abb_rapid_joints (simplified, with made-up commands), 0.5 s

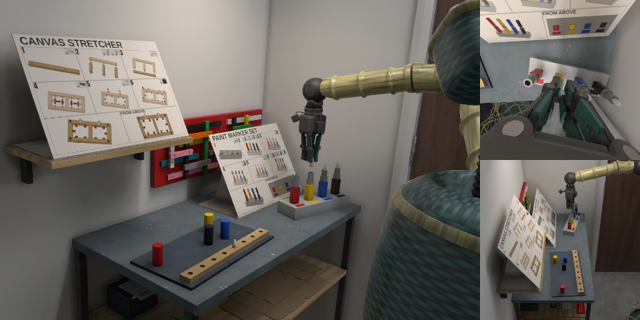R joints 145 44 25 84 -51 -78 23, 784 -490 1003, -1 -1 -100, -17 -99 1, 11. Torso joints 467. Base. Camera -167 715 1368, 71 -65 -25, -66 -75 5
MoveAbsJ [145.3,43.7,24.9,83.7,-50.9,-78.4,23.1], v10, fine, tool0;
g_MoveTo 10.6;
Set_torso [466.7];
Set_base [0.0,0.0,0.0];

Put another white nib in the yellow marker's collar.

MoveAbsJ [145.0,44.1,24.4,84.7,-51.2,-77.1,23.4], v10, fine, tool0;
g_MoveTo 0.1;
Set_base [0.1,0.0,0.0];
